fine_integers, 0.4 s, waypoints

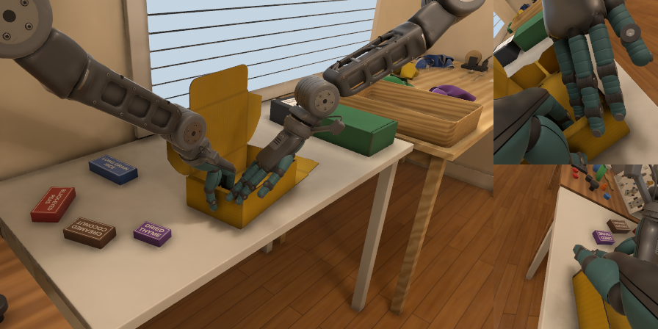R -30 37 810, -8 -15 -99, 48 86 -17, 32, tips 55 104 74, 26 144 97, 5 158 96, -17 142 101. L 76 121 777, -1 9 -100, -4 99 9, 4, tips 15 -36 123, 20 -55 123, 4 -55 121, -12 -56 120. Base. Camera -450 680 1271, 56 -69 -46, -77 -64 4
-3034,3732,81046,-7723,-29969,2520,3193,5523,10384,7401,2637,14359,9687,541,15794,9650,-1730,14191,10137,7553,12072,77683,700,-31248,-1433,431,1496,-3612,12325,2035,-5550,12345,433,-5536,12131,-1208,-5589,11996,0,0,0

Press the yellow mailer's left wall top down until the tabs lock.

-3004,3601,80814,-7758,-29913,2642,2919,5493,10400,7411,2633,14369,9675,256,15225,10175,-1802,14508,9719,7611,12169,77385,706,-31267,-1670,59,1407,-4940,11907,2016,-4820,12091,434,-5056,12050,-1252,-5577,12084,-2,-15,-1
